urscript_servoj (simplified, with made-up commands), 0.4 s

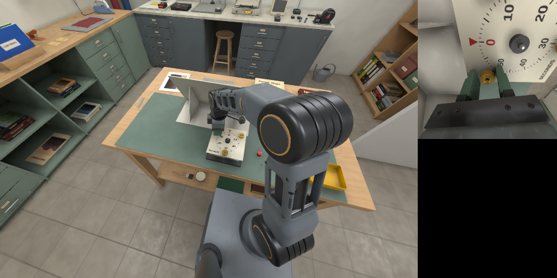R joints -34 21 105 0 54 113, 422 247 100, 0 -1 -100, -98 -19 0, 34. Torso joints 474. Camera 9 184 630, 55 14 -83, 25 -97 0
servoj([-0.6002, 0.3649, 1.8374, -0.0075, 0.9420, 1.9795])
rq_move(163)
set_torso([0.474])

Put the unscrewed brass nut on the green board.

servoj([-0.6007, 0.3638, 1.8382, -0.0080, 0.9396, 2.4774])
rq_move(198)
